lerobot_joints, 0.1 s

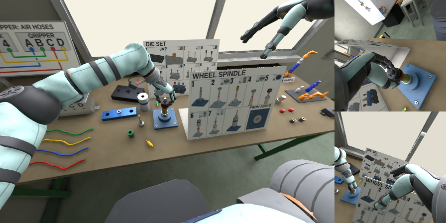R joints 126 119 -76 125 -95 88 -142, 379 -313 385, 12 46 -88, 97 -26 0, 81, tips 13 -10 103, 18 89 104, 3 90 105. L joints 94 21 -67 69 138 -83 -29, 471 -114 131, 0 0 -100, 42 91 0, 33, tips 13 -16 104, 20 -62 105, 5 -62 105. Torso joints 226. Base. Head -15 44. Camera 148 -23 492, 59 -19 -79, -26 -96 4
{"right_j1.pos": 126.3, "right_j2.pos": 118.9, "right_j3.pos": -76.5, "right_j4.pos": 125.1, "right_j5.pos": -95.3, "right_j6.pos": 88.2, "right_j7.pos": -142.4, "right_grip.pos": 100, "right_thumb_x.pos": 12.7, "right_thumb_y.pos": -10.4, "right_thumb_z.pos": 103.3, "right_index_x.pos": 17.8, "right_index_y.pos": 89.0, "right_index_z.pos": 104.3, "right_middle_x.pos": 3.4, "right_middle_y.pos": 89.6, "right_middle_z.pos": 105.3, "left_j1.pos": 94.1, "left_j2.pos": 21.2, "left_j3.pos": -67.1, "left_j4.pos": 69.0, "left_j5.pos": 137.5, "left_j6.pos": -83.1, "left_j7.pos": -29.1, "left_grip.pos": 41, "left_thumb_x.pos": 12.7, "left_thumb_y.pos": -16.5, "left_thumb_z.pos": 104.1, "left_index_x.pos": 20.2, "left_index_y.pos": -62.3, "left_index_z.pos": 105.0, "left_middle_x.pos": 5.0, "left_middle_y.pos": -62.1, "left_middle_z.pos": 105.4, "t1.pos": 225.6, "forward.pos": 0.0, "left.pos": 0.0, "turn_left.pos": 0.0, "pan.pos": -15.3, "tilt.pos": 43.7}

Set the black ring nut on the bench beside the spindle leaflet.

{"right_j1.pos": 126.3, "right_j2.pos": 118.9, "right_j3.pos": -76.4, "right_j4.pos": 125.2, "right_j5.pos": -95.3, "right_j6.pos": 88.3, "right_j7.pos": -142.3, "right_grip.pos": 100, "right_thumb_x.pos": 12.6, "right_thumb_y.pos": -10.3, "right_thumb_z.pos": 103.3, "right_index_x.pos": 17.8, "right_index_y.pos": 89.0, "right_index_z.pos": 104.3, "right_middle_x.pos": 3.4, "right_middle_y.pos": 89.6, "right_middle_z.pos": 105.3, "left_j1.pos": 95.5, "left_j2.pos": 13.9, "left_j3.pos": -64.6, "left_j4.pos": 55.5, "left_j5.pos": 148.4, "left_j6.pos": -100.9, "left_j7.pos": -42.6, "left_grip.pos": 31, "left_thumb_x.pos": 12.7, "left_thumb_y.pos": -20.3, "left_thumb_z.pos": 104.1, "left_index_x.pos": 20.2, "left_index_y.pos": -58.4, "left_index_z.pos": 105.0, "left_middle_x.pos": 5.0, "left_middle_y.pos": -56.5, "left_middle_z.pos": 104.5, "t1.pos": 225.6, "forward.pos": 0.1, "left.pos": 0.0, "turn_left.pos": 0.0, "pan.pos": -15.3, "tilt.pos": 43.7}
